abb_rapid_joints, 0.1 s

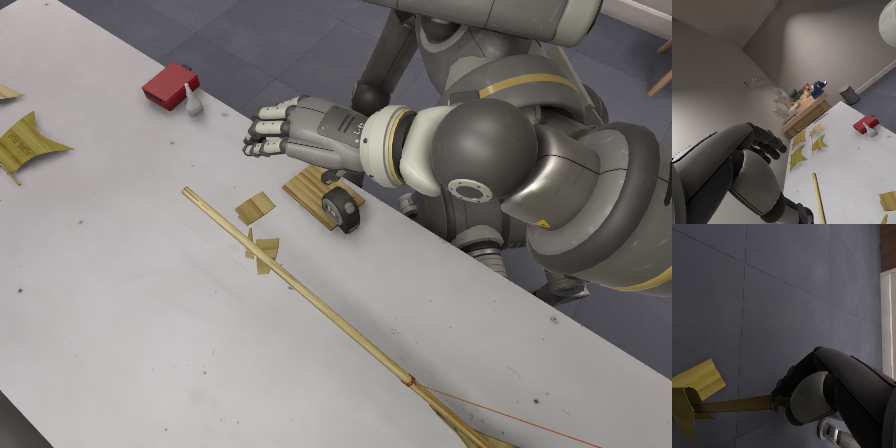R joints 67 9 -74 48 36 -69 138, 427 -67 234, -35 43 -84, -16 -90 -39, 0, tips 13 34 104, 18 42 105, 3 42 105, -10 38 102, -23 40 92. L joints 103 121 -15 129 141 -42 -11, 572 272 1092, 38 -26 -89, -74 50 -45, 66, tips 12 0 104, 18 -79 105, 4 -78 106, -11 -79 102, -23 -80 90. Torso joints 13. Camera 578 566 1466, -8 -48 -87, -99 14 1
T_ROB_R: MoveAbsJ [67.0,8.8,-74.3,47.9,36.1,-69.0,137.7], vmax, fine, tool0;
T_ROB_R: g_MoveTo 0.0;
T_ROB_R: Set_thumb [13.1,33.8,103.7];
T_ROB_R: Set_index [17.7,42.3,104.6];
T_ROB_R: Set_middle [3.4,41.6,105.0];
T_ROB_R: Set_ring [-10.4,37.9,102.5];
T_ROB_R: Set_little [-23.3,39.9,91.7];
T_ROB_L: MoveAbsJ [102.9,121.0,-15.5,128.6,141.3,-42.1,-11.0], vmax, fine, tool0;
T_ROB_L: g_MoveTo 66.0;
T_ROB_L: Set_thumb [12.2,0.2,104.3];
T_ROB_L: Set_index [17.7,-78.7,105.4];
T_ROB_L: Set_middle [3.6,-78.1,105.5];
T_ROB_L: Set_ring [-10.7,-78.6,102.0];
T_ROB_L: Set_little [-23.1,-80.1,89.8];
Set_torso [12.5];

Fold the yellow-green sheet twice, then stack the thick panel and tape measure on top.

T_ROB_R: MoveAbsJ [66.3,14.6,-75.9,52.4,38.3,-62.2,132.9], vmax, fine, tool0;
T_ROB_R: Set_thumb [16.5,65.3,85.1];
T_ROB_R: Set_index [14.5,17.6,87.8];
T_ROB_R: Set_middle [4.8,26.2,94.6];
T_ROB_L: MoveAbsJ [103.0,121.1,-15.4,128.5,141.4,-42.2,-11.0], vmax, fine, tool0;
T_ROB_L: g_MoveTo 66.1;
T_ROB_L: Set_index [17.7,-78.9,105.4];
T_ROB_L: Set_middle [3.7,-78.3,105.5];
T_ROB_L: Set_ring [-10.7,-78.7,102.0];
T_ROB_L: Set_little [-22.9,-80.0,89.6];
Set_torso [11.6];
